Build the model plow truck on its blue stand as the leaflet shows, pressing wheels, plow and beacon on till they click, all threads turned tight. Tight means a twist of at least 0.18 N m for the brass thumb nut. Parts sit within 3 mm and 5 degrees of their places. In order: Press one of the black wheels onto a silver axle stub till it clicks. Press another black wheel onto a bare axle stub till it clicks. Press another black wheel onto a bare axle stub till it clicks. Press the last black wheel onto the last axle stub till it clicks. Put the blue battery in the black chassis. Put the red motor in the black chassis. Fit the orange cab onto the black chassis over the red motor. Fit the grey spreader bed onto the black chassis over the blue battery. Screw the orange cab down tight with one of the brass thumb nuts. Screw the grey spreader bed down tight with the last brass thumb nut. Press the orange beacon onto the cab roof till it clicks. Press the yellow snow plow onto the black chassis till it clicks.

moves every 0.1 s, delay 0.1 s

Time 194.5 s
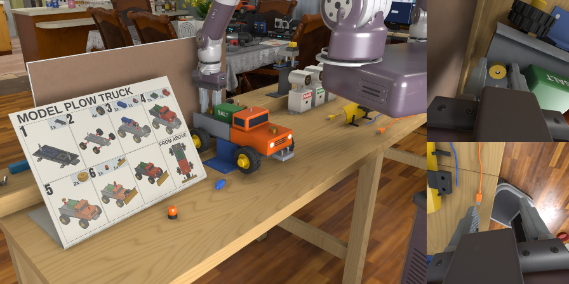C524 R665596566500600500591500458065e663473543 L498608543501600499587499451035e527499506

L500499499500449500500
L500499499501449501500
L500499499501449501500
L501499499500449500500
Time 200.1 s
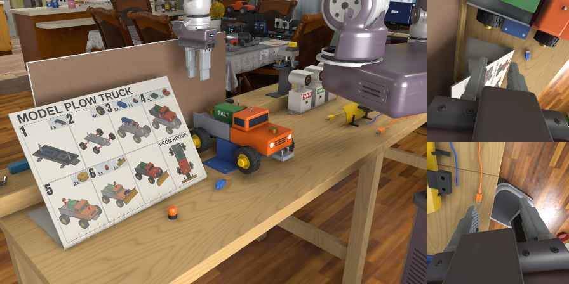C524 R665596566500600500591500458065e663473543 L490571508500600500580500440034e530466480

L488497445499483500500
L488502445499483500500
L488508446499483500500
L488514447499483500500
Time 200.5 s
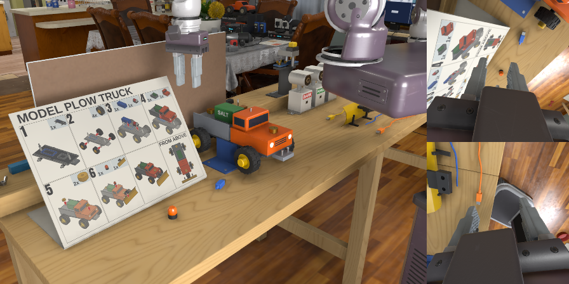C524 R665596566500600500591500458065e663473543 L484571482500600500593500464034e528462465

L490522450499483500500
L491529453499483501500
L491535458499483501500
L492540463500483501500
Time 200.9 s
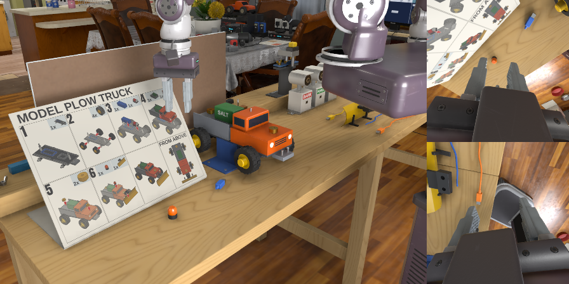C524 R665596566500600500591500458065e663473543 L480581464500600500599500486034e522466458

L493545469500483501500
L494548473499483501500
L495549476499484501500
L496549479500484501500
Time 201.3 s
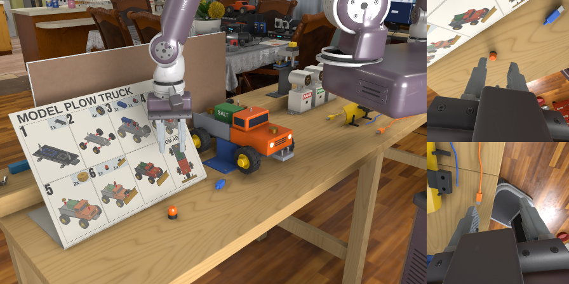C524 R665596566500600500591500458065e663473543 L477601452500600500599500511034e511480451

L497544481500485501500
L498536484500488501500
L500520491500493501500
L501506497
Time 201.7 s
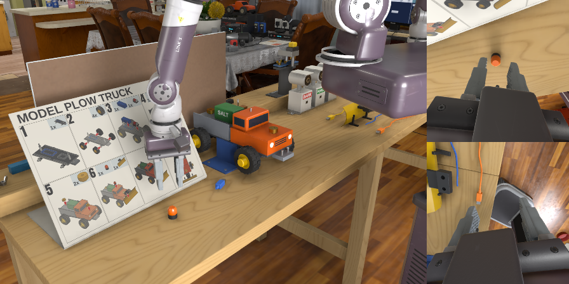C524 R665596566500600500591500458065e663473543 L476619444501600500595499530034e504496446

hold
hold
hold
hold
hold
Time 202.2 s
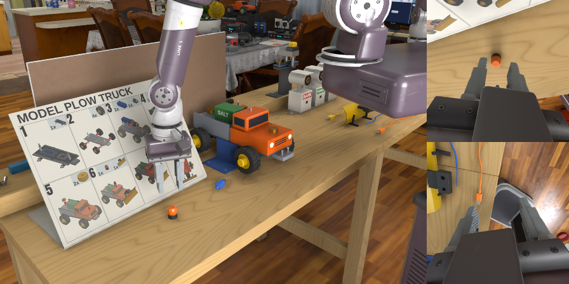C524 R665596566500600500591500458065e663473543 L476619444500600500595500531034e503498446

hold
hold
L503510493500500500506
L504520488
L504524489
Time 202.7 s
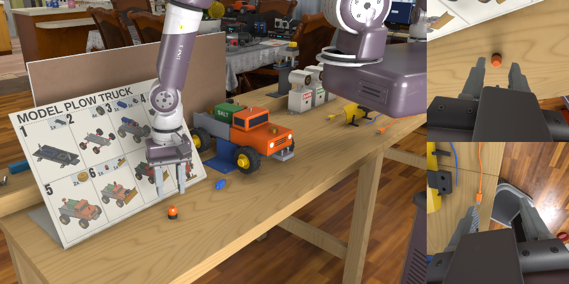C524 R665596566500600500591500458065e663473543 L477623443500600500595500531040e503499445

L502523494
L501522498
Re500500501 L501519499e503521501
L501511499
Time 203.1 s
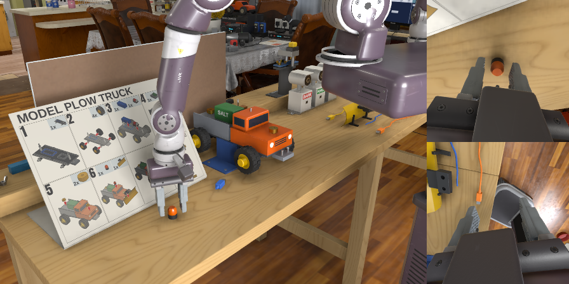C524 R665596566500600500591500458065e663473543 L477633440500600500595500531040e501509443

hold
hold
L501499500
hold
L501499500500500500460
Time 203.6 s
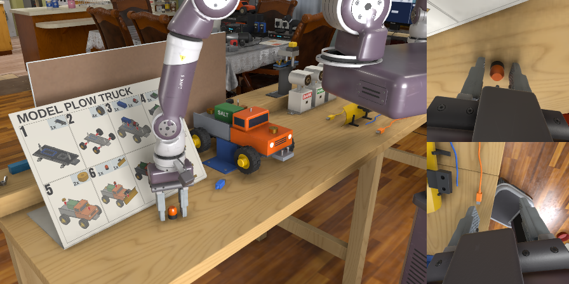C524 R665596566500600500591500458065e663473544 L477635440500600500595500531040e502513443

hold
hold
hold
L502491500
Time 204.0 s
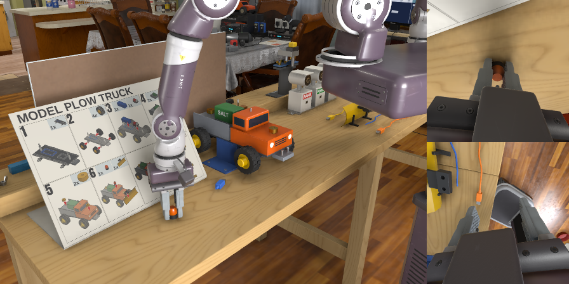C524 R665596566500600500591500458065e663473544 L477635440500600500595500531020e502512443

L503478502
L508469511500499500500
L517466524
L523467533500499500500
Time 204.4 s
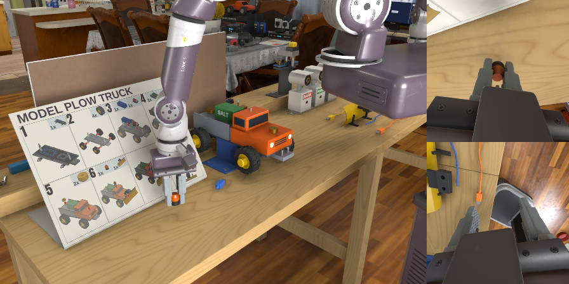C524 R665596566500600500591500458065e663473544 L480623446499600500595501532020e505500447

L525470537500498499500
L526473538
L527474539501499499500
L528475540501499499500
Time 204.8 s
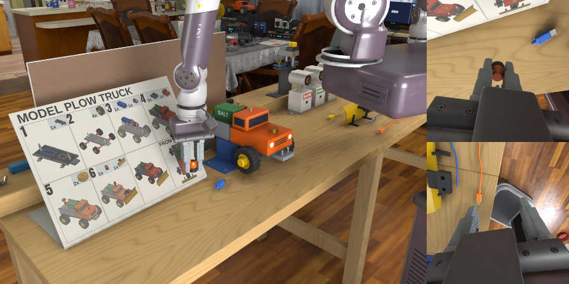C524 R665596566500600500591500458065e663473544 L491611462499600499594501534020e513487459

L528476540501498499500
L528477540
L528477540501499499500
L528477541501499499500
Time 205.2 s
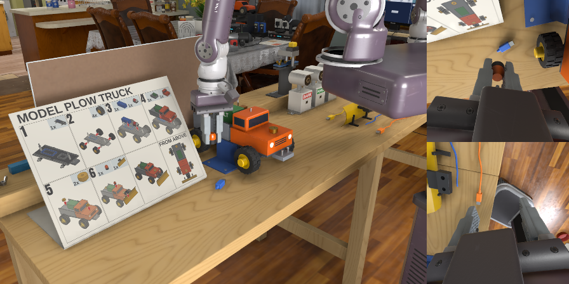C524 R665596566500600500591500458065e663473544 L501602478499600499593501536020e521480468

L528478541501498499500
L528479541
L528479541501499499500
L529481542501499498500
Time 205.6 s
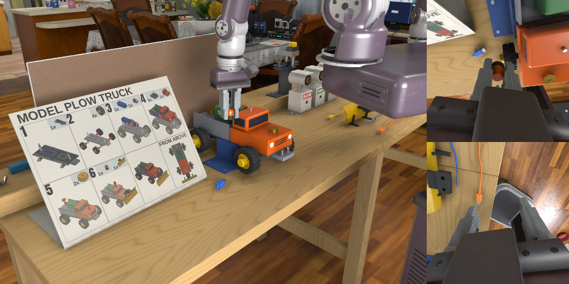C524 R665596566500600500591500458065e663473544 L514591498499600499592502539020e536470480

L529483542501498498500
L526492537
L519505528
L511510517
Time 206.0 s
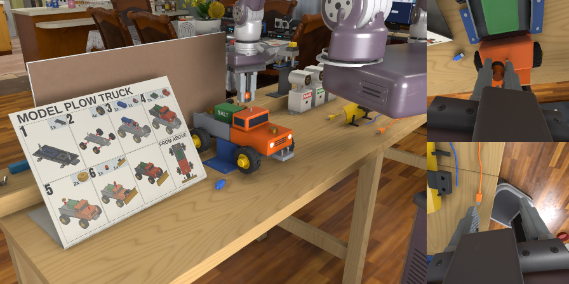C524 R665596566500600500591500458065e663473544 L524588512500600499592501540020e543468486

L505506506
L501502500500499500500
hold
L500499499500500500500
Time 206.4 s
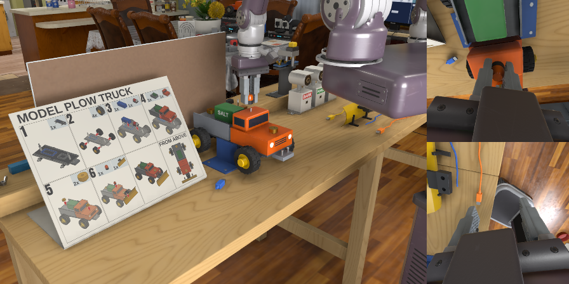C524 R665596566500600500591500458065e663473544 L526590515500600499591500541020e544471490

L501501497
L503504492501500500500
L504505490
L502504494
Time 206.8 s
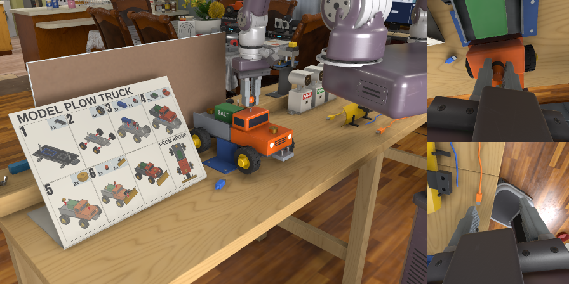C524 R665596566500600500591500458065e663473544 L527592513500600499591500541020e543471489

L500503498
L500503499
L500503499
L500504499
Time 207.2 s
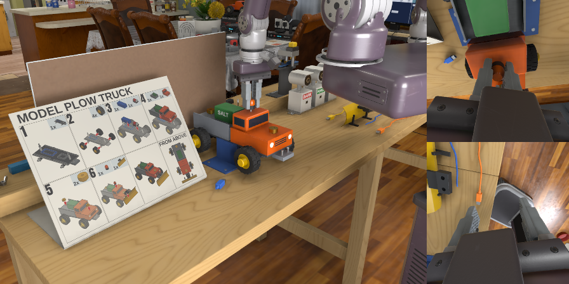C524 R665596566500600500591500458065e663473544 L527594512500600499591500541020e543472489

L500503499
hold
hold
hold
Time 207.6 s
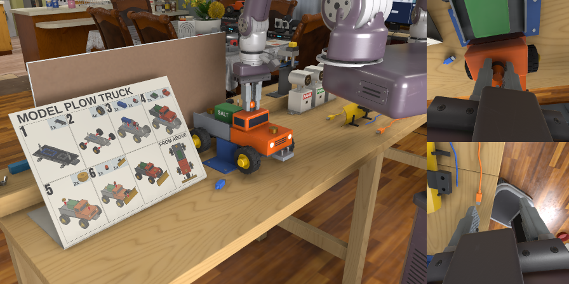C524 R665596566500600500591500458065e663473544 L527595512500600499591500541020e543473490

hold
L500501499
L500503500
L500503500
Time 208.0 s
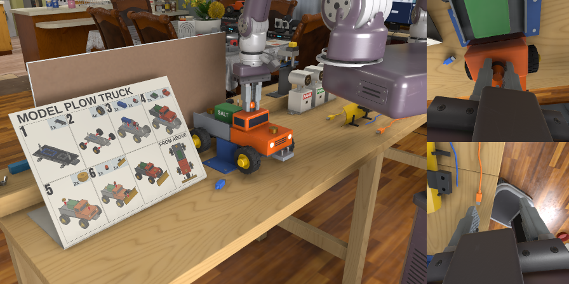C524 R665596566500600500591500458065e663473544 L527595512500600499591500541020e542474490

hold
hold
L500505499
L500508499
L500510499
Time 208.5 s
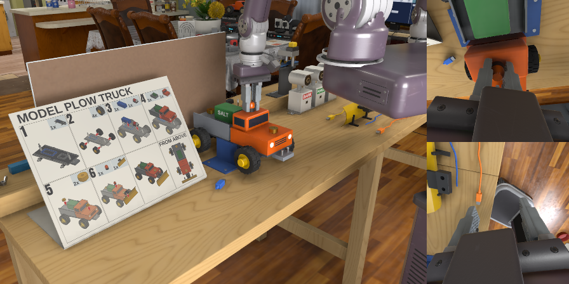C524 R665596566499600500591501458065e663473544 L527595512500600499591500541020e542474490

L500512500
hold
L500511500
L500507500
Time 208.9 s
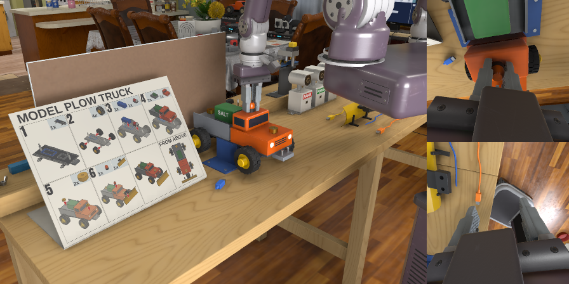C524 R666596565499600500591501458065e663473544 L527596512500600499591500541020e542474491

L500503500
L500499500
L500497500
L500496500
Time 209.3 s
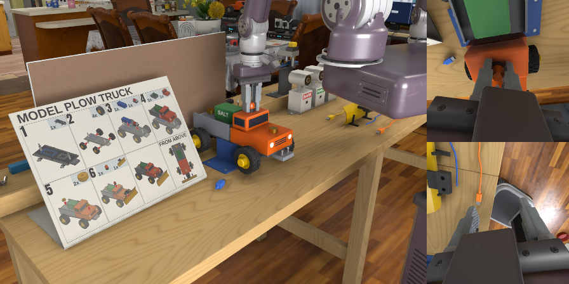C524 R665596566500600500591500458065e663473544 L527596512500600499591500541020e542474490

hold
hold
hold
R501500499500500500503 L501496500500500500540
L501496500500500500540
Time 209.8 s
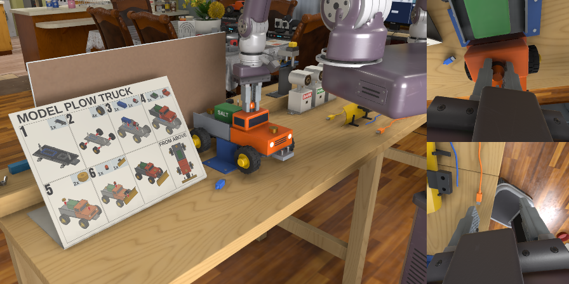C524 R665596566500600500591500458066e663472544 L527595512500600499591500541020e542474490

L501497499501500500540
R500499499 L501500498501500500514
hold
hold
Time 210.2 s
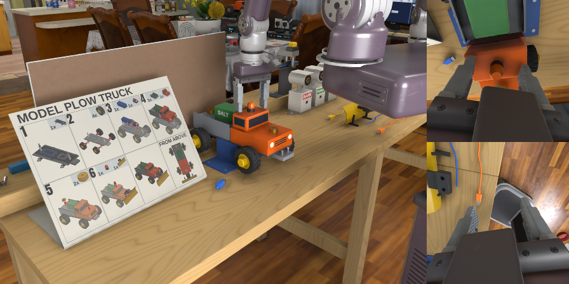C524 R665596566500600500591500458068e663472544 L527595513500600500591500541070e543473490

R495502504500503500500 L500494499
R485506512500508500500 L500483499
R476509519500512500500 L496475496
R471512524500515500500 L487473491
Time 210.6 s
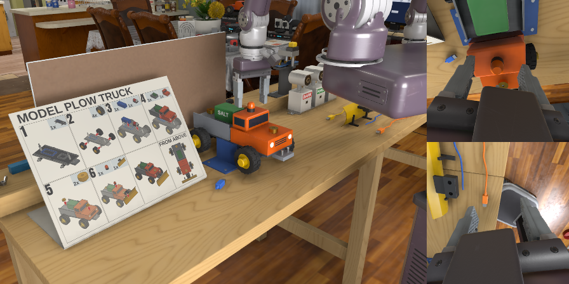C524 R661598570500600500587500451068e661474545 L527590512500600500591500541070e544471488

R475510520501524501500 L476479486500501500500
R487504509501538501500 L466488479499502500500
R497500501500547501500 L464494477
R500499499500549501500 L469497479500501501500
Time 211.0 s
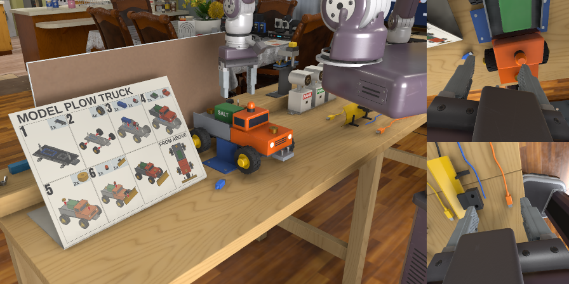C524 R653602577500600500556500417068e654480550 L516582506501600500592499539070e541465481

R501499499500550500500 L479499485500501501500
R501499499500550500500 L491500493
R501500499500549500500
R501500499500549500500
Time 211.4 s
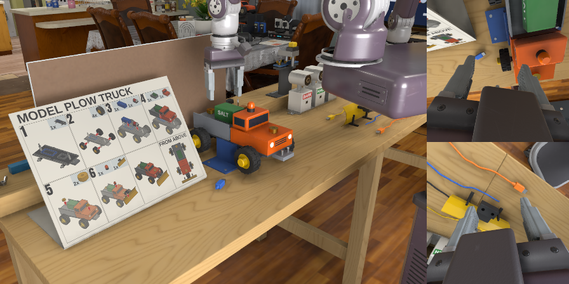C524 R653602577500600500474500403068e654480550 L508582501500600500592500538070e537465477

R493503506500542500500
R479508517501529500500
R472511523501519500500
R474510522500514501500
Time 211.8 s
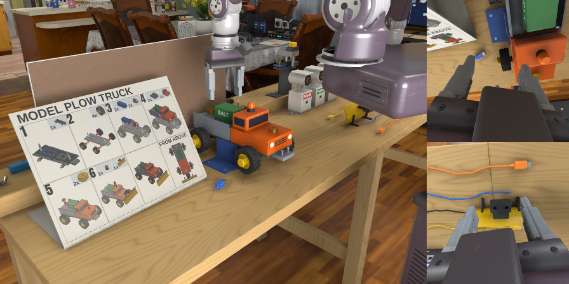C524 R647605582500600500434500425068e651483551 L508582501500600500592500538070e537465477

R482506515500509501500
R493502506
hold
R501499499501500500500
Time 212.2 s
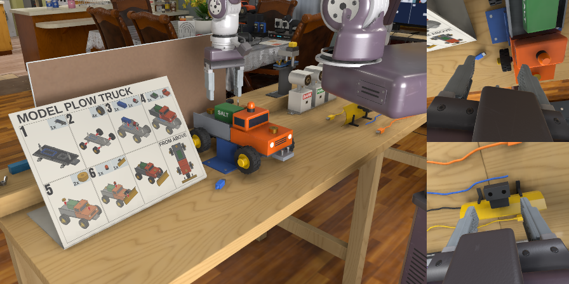C524 R641607587500600499426500433068e646488554 L508582501500600500592500538070e537465477

hold
hold
hold
R501511498
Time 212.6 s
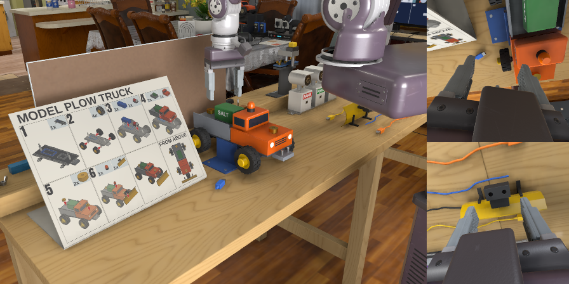C524 R641607587500600500426500433068e646488554 L508582501500600500592500538070e537465477

R501522497
R501525498
R501523499
R501521499
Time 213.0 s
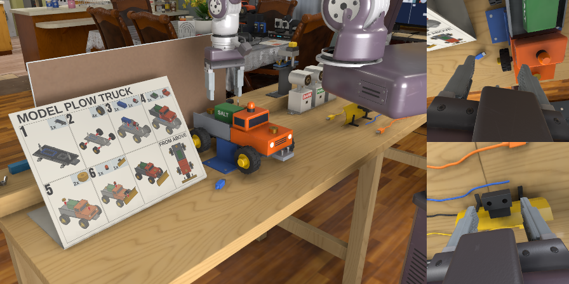C524 R641616587500600500426500433068e646495556 L508582501500600500592500538070e537465477

R501518499 L500499499
R501510498
hold
R500499499
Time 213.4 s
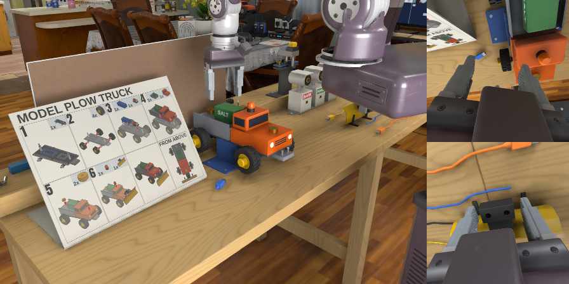C524 R641623586500600500426500433068e646501558 L508582501500600500592500538070e537465477

hold
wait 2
R500499500500500500460 L501499499500500500460
R501499500500500500460 L501499499500500500460
R501499499500500500460 L500499499500500500460
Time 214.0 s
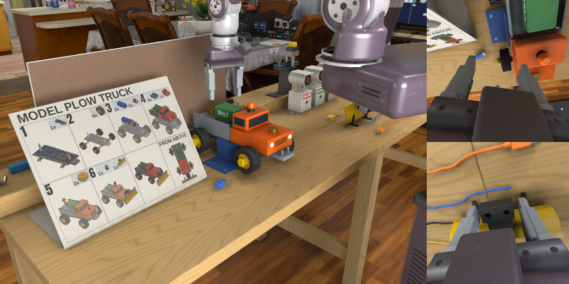C524 R641623587500600500426500433047e646501558 L508582501500600500592500538037e537465477

R500499499500500500490 L500499499500500500470
R500499499500500500490
R500499499500500500490
R500492498500499500500 L501501505501502499500
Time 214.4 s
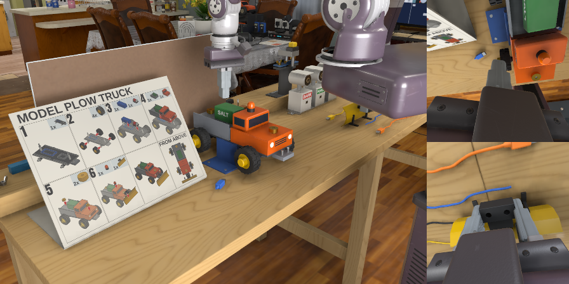C524 R641623587500600500426500433047e646501558 L508582501500600500592500538000e537465477

R498480496500497500500 L501502515503506498500
R490476487500492500500 L501504524504509496500
R479480474500486500500 L501505531505511495500
R472487466500483500500 L500507534507513495500
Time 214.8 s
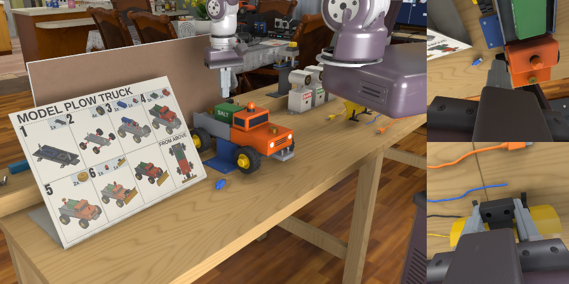C524 R639616584500600500430500428047e644495556 L508583508504600503595496531000e535468480

R470492462499482500500 L500508535508513495500
R469496461499482501500 L501509534508513495500
R469498461499482501500 L502511533508513495500
R470498461499482500500 L501515527507511496500
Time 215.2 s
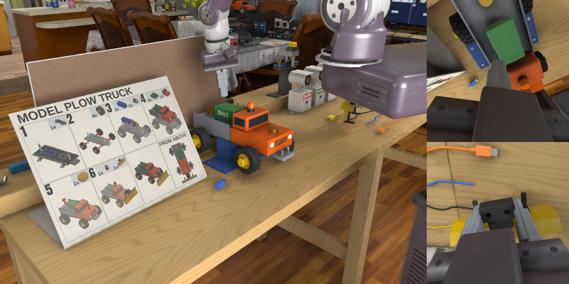C524 R626612569500600501452501412047e633488549 L508587523513599511598486511000e531475487

R470498461500482500500 L500518516506508498500
R469499461500482501500 L501517507504504499500
R469499460499482501500 L501512501
R476499470499476500500 L501508499
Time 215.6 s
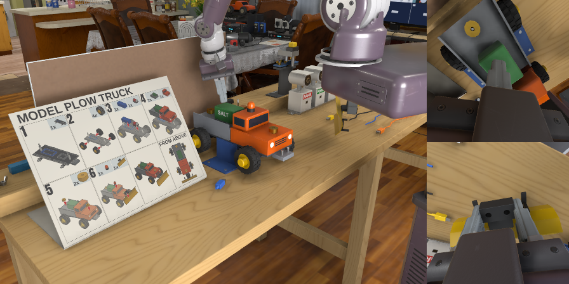C524 R611612550500600500481500402047e617486537 L509595531519597516598481498000e527484492

R489499486500465500500 L501505499
R498499497500458500500 L501504500
R501499500500457500500 L501506500
R501500500500457500500
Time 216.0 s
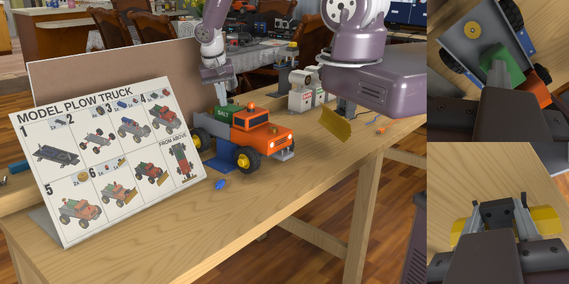C524 R606612544500600500527500404047e615485534 L508597531519597517598481498000e527485492

R500500500500456500500 L501507500
R499499500500456500500
R499500500500457500500
R500500500500457500500
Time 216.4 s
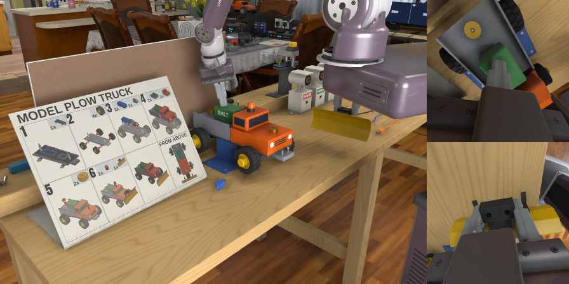C524 R606612544500600500581500441047e614485535 L508597531519597517598481498000e527485493

R500499500500456500500
R493499492500462500500
R480499476500473500500
R471498465500480499500
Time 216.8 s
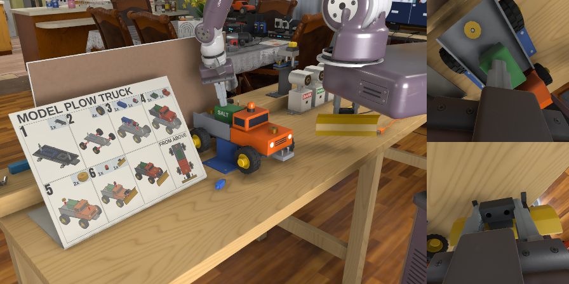C524 R605612543500600500600500501047e611485536 L508597531519597517598481498000e527485493

R469499461500482500500
R470500460499483500500
R470500460499483500500
R471500461499482500500
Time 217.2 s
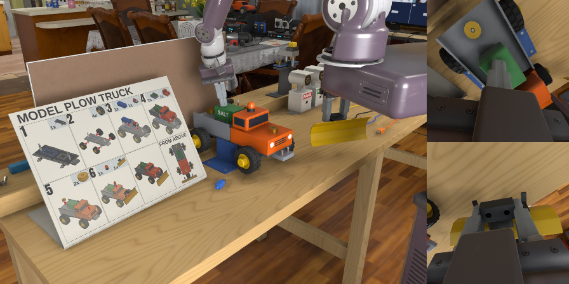C524 R590611525501600501594499533047e597484517 L508597531519597517598481498000e527485493

R471501461499482501500
R470502461499483501500
R469502462499483500500
R470503466499485500500
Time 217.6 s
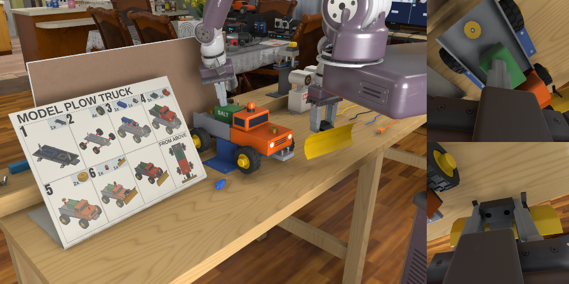C524 R576611509501600501582499558047e588486503 L508597531519597517598481498000e527485493

R472505473499490500500
R480505482499495501500
R490502492499498501500
hold
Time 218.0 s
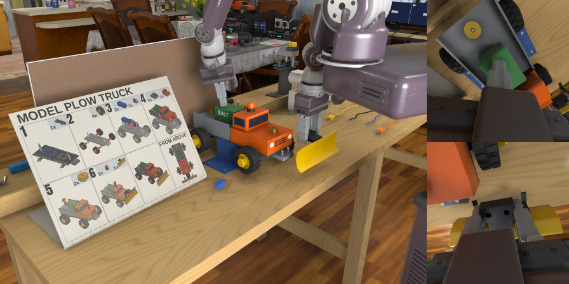C524 R566613499500600500573500569047e585489496 L508597531519597517598481498000e527485493

hold
hold
hold
R500499501
R499500502
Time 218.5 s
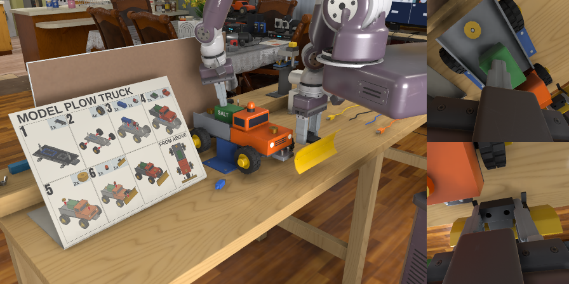C524 R566613498500600500573500569047e585489496 L508597531519597517598481498000e527485493

hold
hold
hold
R491499493
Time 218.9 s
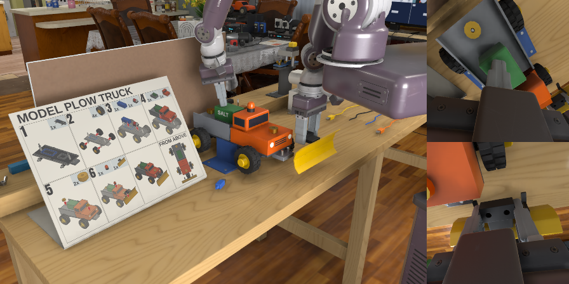C524 R566613499500600500573500569047e585489496 L508597531519597517598481498000e527485493

R482499486500499499500
R476500482
R474500481499500499500
R477501485
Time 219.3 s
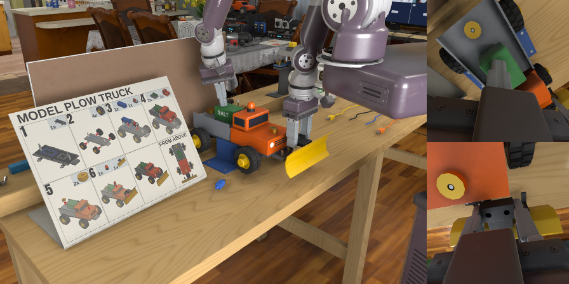C524 R557614493502600500572499569047e584491491 L508597531519597517598481498000e527485493

R481502492499500500500
R489502497
hold
hold
